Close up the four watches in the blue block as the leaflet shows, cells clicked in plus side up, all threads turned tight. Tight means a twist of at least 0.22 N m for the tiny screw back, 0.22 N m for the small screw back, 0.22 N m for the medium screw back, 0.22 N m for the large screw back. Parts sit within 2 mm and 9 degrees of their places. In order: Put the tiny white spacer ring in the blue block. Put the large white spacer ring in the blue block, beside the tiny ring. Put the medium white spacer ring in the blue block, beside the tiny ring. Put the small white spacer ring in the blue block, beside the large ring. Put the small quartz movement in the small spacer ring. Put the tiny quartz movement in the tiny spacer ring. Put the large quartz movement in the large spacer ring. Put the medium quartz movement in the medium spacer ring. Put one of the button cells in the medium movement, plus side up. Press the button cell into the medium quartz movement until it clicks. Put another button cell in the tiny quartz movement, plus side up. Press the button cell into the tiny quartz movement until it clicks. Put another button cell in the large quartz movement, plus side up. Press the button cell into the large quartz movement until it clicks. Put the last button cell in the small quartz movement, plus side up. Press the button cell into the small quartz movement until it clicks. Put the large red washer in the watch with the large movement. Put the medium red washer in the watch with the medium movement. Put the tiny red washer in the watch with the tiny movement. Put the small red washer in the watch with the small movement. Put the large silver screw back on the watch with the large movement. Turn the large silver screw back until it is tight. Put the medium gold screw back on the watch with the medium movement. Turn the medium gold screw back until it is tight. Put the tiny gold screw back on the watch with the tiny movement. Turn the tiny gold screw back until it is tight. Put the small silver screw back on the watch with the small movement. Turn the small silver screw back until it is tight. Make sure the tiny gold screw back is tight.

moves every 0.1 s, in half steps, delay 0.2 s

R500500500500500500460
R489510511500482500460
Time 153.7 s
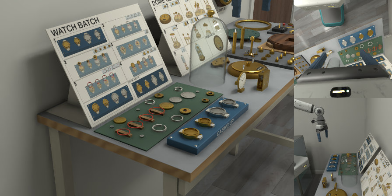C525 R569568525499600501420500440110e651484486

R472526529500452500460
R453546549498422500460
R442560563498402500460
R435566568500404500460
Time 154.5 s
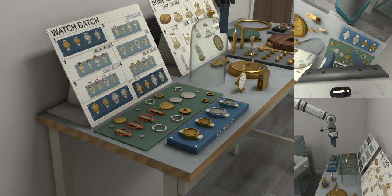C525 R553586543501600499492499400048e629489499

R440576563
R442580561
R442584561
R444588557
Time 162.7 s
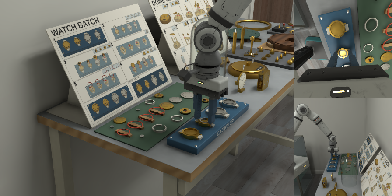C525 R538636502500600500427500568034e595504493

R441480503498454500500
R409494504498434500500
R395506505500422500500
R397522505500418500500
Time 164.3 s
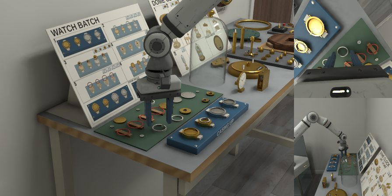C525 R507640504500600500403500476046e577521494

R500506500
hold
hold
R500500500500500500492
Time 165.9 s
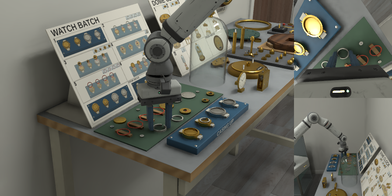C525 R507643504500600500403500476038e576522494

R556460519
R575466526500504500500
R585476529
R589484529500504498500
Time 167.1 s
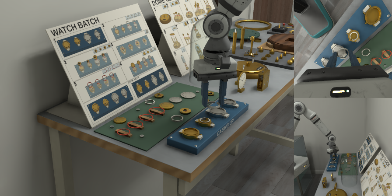C525 R546631516500600500402499481038e603500499

hold
hold
R502508500
R502518498
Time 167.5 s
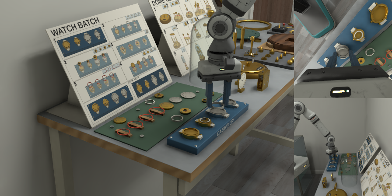C525 R549632517500600500402500482038e603500500

R502518498
R500512500
R500508500
R500506500
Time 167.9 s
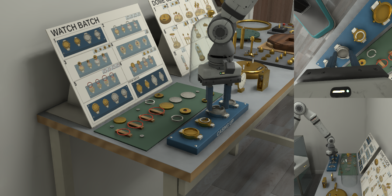C525 R550635517500600500402500482038e602501500

hold
hold
R500502500500500500510
R500502500500500500508
hold
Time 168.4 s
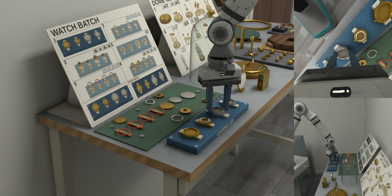C525 R550636517500600500402500482038e601501501

hold
R500500500
hold
hold
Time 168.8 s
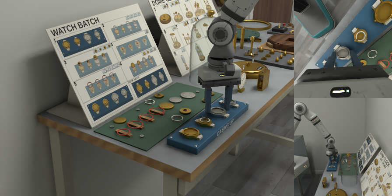C525 R549636517500600500402500482046e601502501

hold
R500486500
R498474500500494500496
R482470500500472500500
R462474501500444500500
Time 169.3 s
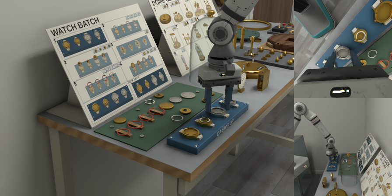C525 R550636517500600500402500482046e601501500

R437484502498420500500
R423494502498406500500
R417508502500400500500
R419518500500400500500
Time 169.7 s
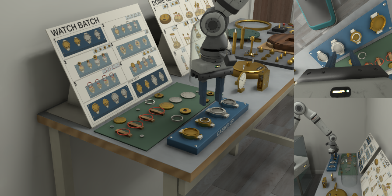C525 R542630518500600500414500449042e601501500

R432530499498402502500
R443538501498408502500
R464536501500420502500
R480528499500436502500
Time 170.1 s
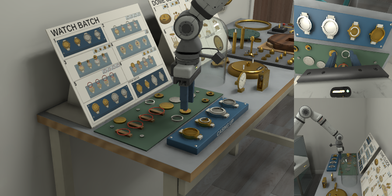C525 R526633518500600500469500405042e590509501

R494514499500462502500
hold
R500500500
hold
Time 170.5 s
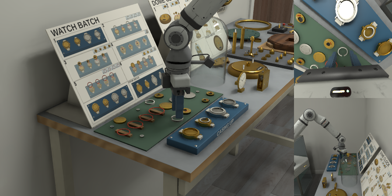C525 R521639518500600500514500401042e584515502

R500502500
R500510500
R502516500
R502516500
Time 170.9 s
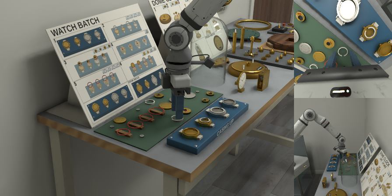C525 R521640518500600500515500401042e584515502

R500512500
hold
R500502500
R500500500500500500492
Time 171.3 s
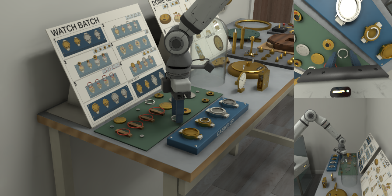C525 R521643518500600500515500401042e583516502

hold
hold
R500500500500500500492
hold
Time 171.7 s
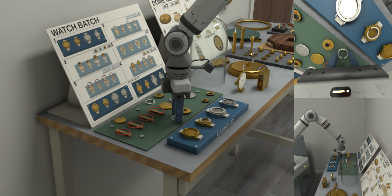C525 R521643518500600500515500401035e583517502

R500500500500500500492
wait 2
R500488500
R500474500500504500500
R503464494500528500500
R504462486500556498500
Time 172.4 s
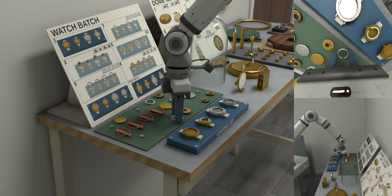C525 R521643518500600500515500401034e583516502

R506462472502580498500
R507464459502594500500
R513470449500602500500
R513476445500602500500
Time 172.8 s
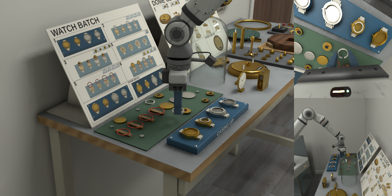C525 R521635516500600500480500402034e587512499

R511484443500602498500
R512492439500602498500
R514498439500602500500
R514502441500602500500
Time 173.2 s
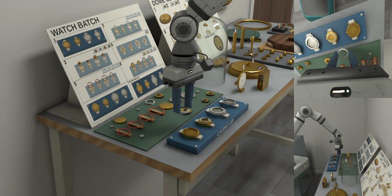C525 R523630506500600500426500433034e591508493

R511506445500600500500
R510510451500594500500
R509512465502582500500
R505512478500566500500
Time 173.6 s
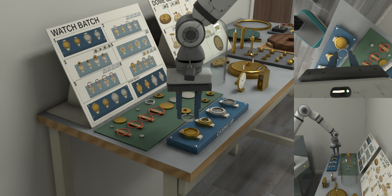C525 R526630492500600500400500509034e592506488

R501508490500538500500
R500504498500514500500
hold
hold
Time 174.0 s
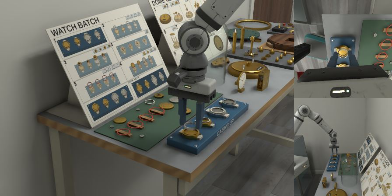C525 R527632487500600500415500553034e591507485

R500508500
R502518498
R502518498
R500512500
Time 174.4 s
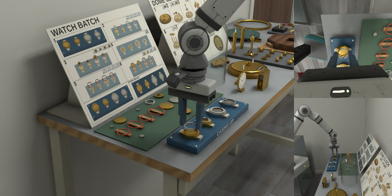C525 R527633487500600500416500554034e591507485

R500506500500502500500
R500506500
hold
hold
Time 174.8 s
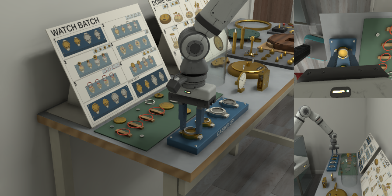C525 R527636487500600500416500554034e590508485

R500502500500500500510
R500502500500500500508
hold
hold
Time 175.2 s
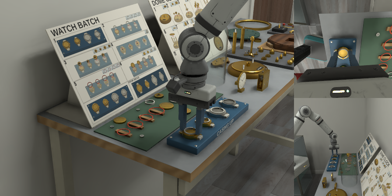C525 R527636487500600500416500554034e589508485

hold
hold
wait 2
R500486500
R499474504500496500496
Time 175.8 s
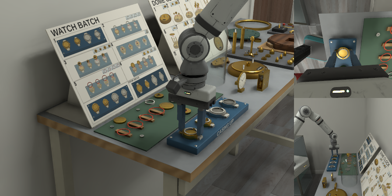C525 R527636487500600500416500554042e589508485

R489474527500480500500
R477482554500462500500
R464492578498448500500
R458496593498438500500
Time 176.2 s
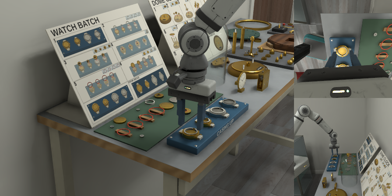C525 R527633487500600500415500552042e591507486

R457498601500434500500
R455502603500432500500
R455504601500432500500
R455508601500432500500
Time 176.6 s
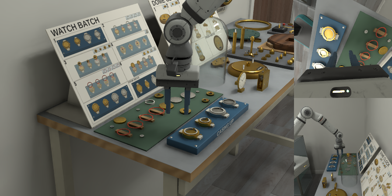C525 R518631507500600499400500510038e587511495

R457512601500432502500
R457516599500434502500
R460520592500436502500
R464524578502438500500
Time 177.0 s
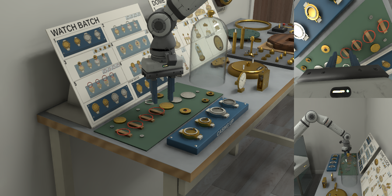C525 R510632526501600499405500468038e581520506

R475526557502446500500
R483522536500458502500
R494514517500476502500
hold
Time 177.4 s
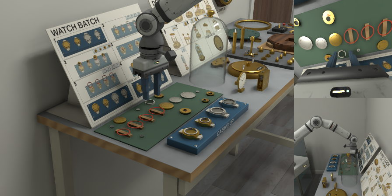C525 R502638545501600500432500427038e576530515

R500500500
R500498498500500500500
hold
hold
R500510500
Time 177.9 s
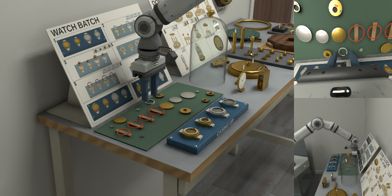C525 R502639547500600500441500420038e575532516

R500518500
R500520500
R500512500
hold
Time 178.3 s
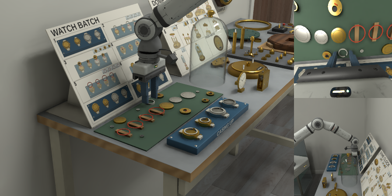C525 R502642547500600500441500420038e574534517

R500502500
R500500500500500500492
hold
hold
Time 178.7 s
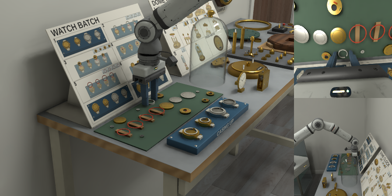C525 R501643547500600500441500420038e574534517

R500500500500500500492
hold
hold
R500500500500500500492
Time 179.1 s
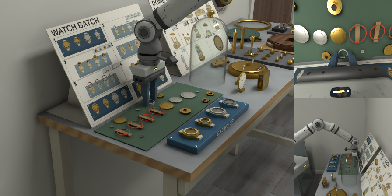C525 R501643547500600500441500420030e574534517

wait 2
R502486500
R504474501500504500500
R521462497500528500500
R542460489500554500500
R569462483502578498500
R589468479500592498500
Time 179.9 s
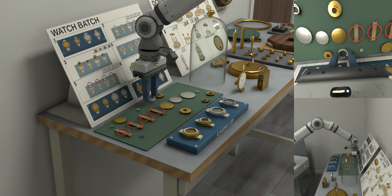C525 R503639547500600500435500424030e576531516

R600478476500598498500
R604484477500598500500
R602490477500598498500
R602492477500600498500
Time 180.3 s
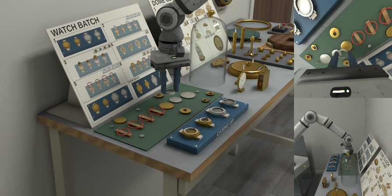C525 R520632543500600500403500477030e587516513

R604496477500600498500
R604498477500598498500
R596502478500594498500
R581506480500590498500
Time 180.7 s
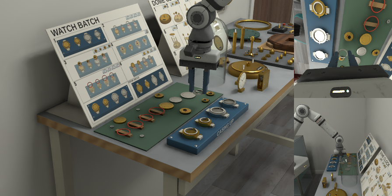C525 R541631538500600500411500546030e599505510

R562508486500578498500
R542506489500564498500
R523504495500538498500
hold
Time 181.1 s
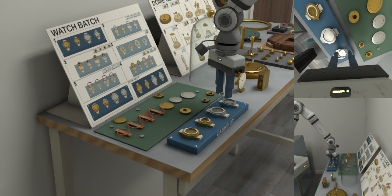C525 R558632533500600500456500590030e608499508

hold
hold
R500510500
R500518500
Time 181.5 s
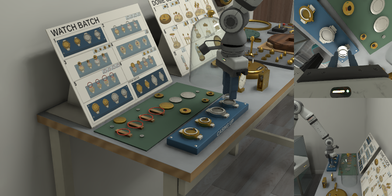C525 R561632533501600500471501596030e609498507

R500518500
R500512500
R500508500
R500506500
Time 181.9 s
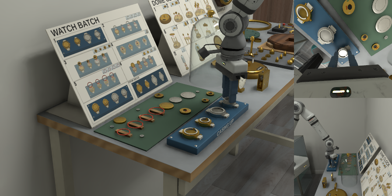C525 R561635533501600500471501596030e607499508

hold
hold
R500502500500500500510
R500502500500500500508
hold
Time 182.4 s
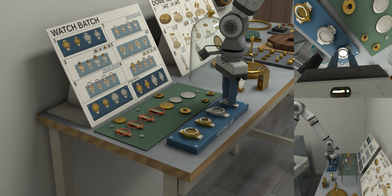C525 R561636533500600500471500596030e607500509

hold
hold
hold
hold
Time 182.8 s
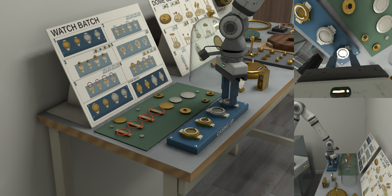C525 R561636533500600500471500596038e606500509

hold
R500486498
R499476504500494500495
R492474527500470502500
R483482556500440500500
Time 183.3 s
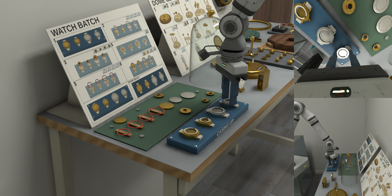C525 R561636533500600500471500596038e607500508

R471494583500414500500
R465506598500400500500
R468520597498398502500
R471530583498400502500
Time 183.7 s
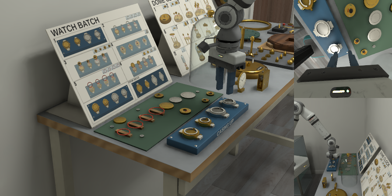C525 R558632543500600500438500578033e608500512

R481532558500412500500
R488530533502430500500
R496518514502460500500
hold
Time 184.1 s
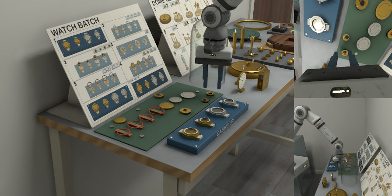C525 R552637560500600499402501520033e602509523

hold
hold
hold
R500508500
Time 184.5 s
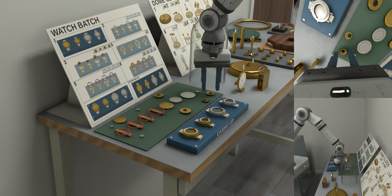C525 R552639562501600500400501502033e600510524

R500516500
R500518500
R500514500
hold
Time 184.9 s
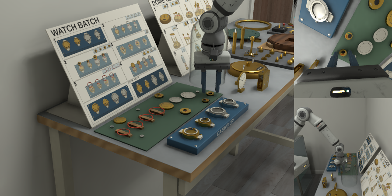C525 R552641562500600500400500503033e599511525

hold
hold
R500500500500500502492
hold
hold
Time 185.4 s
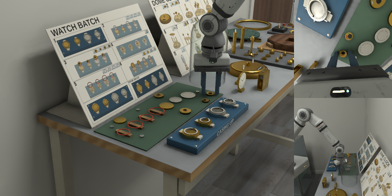C525 R552643562500600500400500503033e599512526

R500498500500498500492
hold
R500500500500500500492
hold
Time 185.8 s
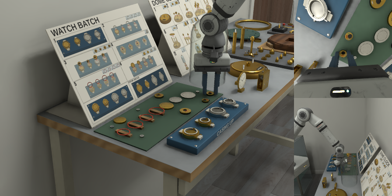C525 R552643562500600500400500502025e599512526

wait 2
R502486500
R502472498
R505460489500506500500
R509458473500514498500
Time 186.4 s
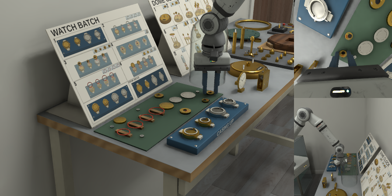C525 R552641562500600500400500503025e599512525

R516460452500518498500
R521464434500522500500
R526474421500522500500
R528486419500522500500
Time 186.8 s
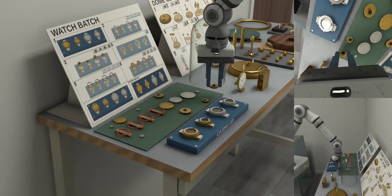C525 R554633555500600500401500512025e604506520

R526498425498522500500
R522502434498522500500
R516506450498518500500
R512508465500514500500
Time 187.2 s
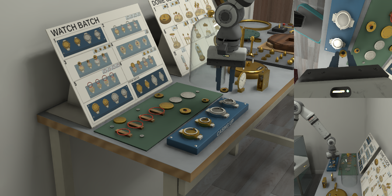C525 R559631539500600500404500528025e609499510

R506506483500508500500
hold
hold
hold
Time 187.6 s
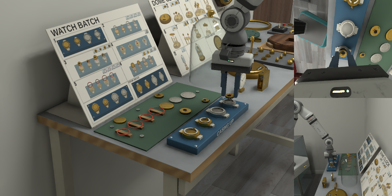C525 R561632533500600500407500536025e610498507

R500510500
R500520500
R500520500
R500512500
R500506500
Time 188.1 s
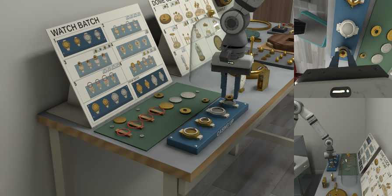C525 R561634533500600500407500536025e608499508

R500504500
hold
hold
R500500500
